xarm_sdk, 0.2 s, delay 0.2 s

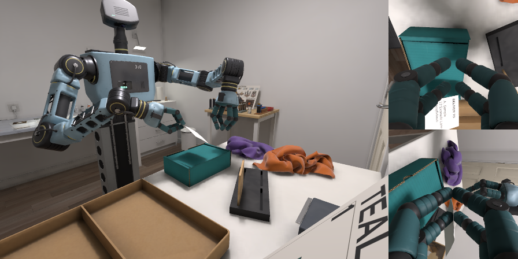R 463 -32 178, 32 85 -42, 15 39 91, 0, tips 19 -7 130, 19 6 130, -19 7 131, -19 -7 130. L 578 90 160, -2 -21 -98, 100 -8 0, 5, tips 18 10 131, 19 -11 131, -19 -11 131, -19 10 131. Base. Camera 947 -509 331, -63 73 -25, 76 65 -1
right.set_servo_cartesian([463.1, -32.4, 177.8, 115.0, -0.2, 159.2])
right.set_gripper_position(0)
right.move_thumb(18.7, -7.5, 130.2)
right.move_index(18.6, 5.8, 130.2)
right.move_middle(-18.6, 6.8, 130.7)
right.move_ring(-18.6, -6.6, 130.2)
left.set_servo_cartesian([577.5, 89.9, 159.5, -180.0, 12.4, 85.1])
left.set_gripper_position(37)
left.move_thumb(18.1, 10.5, 130.7)
left.move_index(18.6, -10.6, 131.3)
left.move_middle(-18.6, -10.6, 130.9)
left.move_ring(-18.6, 10.5, 130.7)
base.move(0.0, 0.0, 0.0)

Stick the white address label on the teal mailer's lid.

right.set_servo_cartesian([473.4, -28.0, 122.7, 115.3, 0.2, 158.0])
right.move_thumb(18.8, -5.8, 129.5)
right.move_index(18.6, 2.8, 128.8)
right.move_middle(-18.6, 3.0, 128.8)
right.move_ring(-18.6, -3.3, 128.7)
left.set_servo_cartesian([577.1, 58.2, 143.4, -180.1, 8.9, 84.2])
left.set_gripper_position(40)
left.move_thumb(18.1, 9.9, 130.4)
left.move_index(18.6, -10.9, 130.9)
left.move_middle(-18.6, -11.2, 130.9)
left.move_ring(-18.6, 10.8, 130.9)
base.move(0.0, 0.2, 0.0)
